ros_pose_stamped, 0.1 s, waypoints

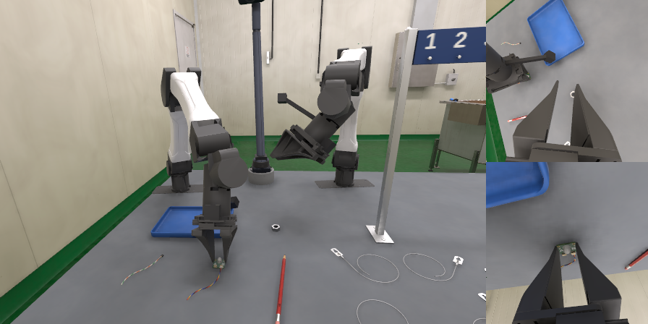R 457 -124 14, 44 -4 -90, 9 100 0, 24. L 298 19 191, -5 -64 -77, -69 58 -43, 24. Camera 900 -64 369, -95 0 -31, 1 100 -3
right_pose: {position: {x: 0.4568, y: -0.1236, z: 0.0136}, orientation: {x: 0.042, y: 0.973, z: -0.008, w: 0.229}}
right_gripper: {position: 0.0237}
left_pose: {position: {x: 0.2979, y: 0.0192, z: 0.1911}, orientation: {x: 0.343, y: -0.876, z: 0.304, w: 0.150}}
left_gripper: {position: 0.0236}

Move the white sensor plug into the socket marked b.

right_pose: {position: {x: 0.4568, y: -0.1236, z: 0.0136}, orientation: {x: 0.038, y: 0.973, z: -0.010, w: 0.226}}
right_gripper: {position: 0.0344}
left_pose: {position: {x: 0.2989, y: 0.0191, z: 0.1911}, orientation: {x: 0.346, y: -0.874, z: 0.305, w: 0.154}}
